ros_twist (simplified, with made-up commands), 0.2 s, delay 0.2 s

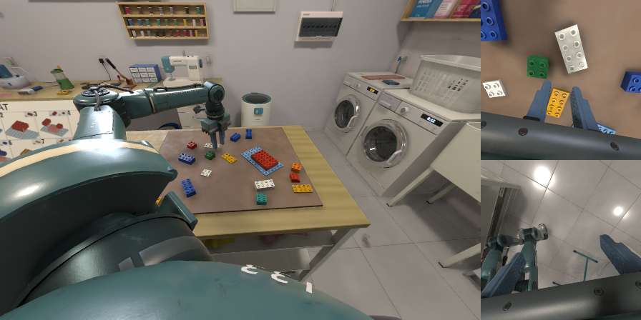R 302 -413 229, 0 0 -100, 0 -100 0, 110. L 415 514 66, -1 -1 -100, 100 7 -1, 30. Base. Head 45 41. Camera 89 59 458, 53 53 -66, 71 -71 0

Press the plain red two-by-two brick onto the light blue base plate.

right_twist: {linear: {x: 0.000, y: 0.000, z: 0.000}, angular: {x: 0.00, y: 0.00, z: 0.00}}
right_gripper: {position: 0.110}
left_twist: {linear: {x: -0.094, y: 0.213, z: -0.008}, angular: {x: 0.02, y: 0.00, z: 0.18}}
left_gripper: {position: 0.030}
cmd_vel: {linear: {x: 0.000, y: 0.000}, angular: {z: 0.00}}
head: {pan: 0.00, tilt: 0.00}
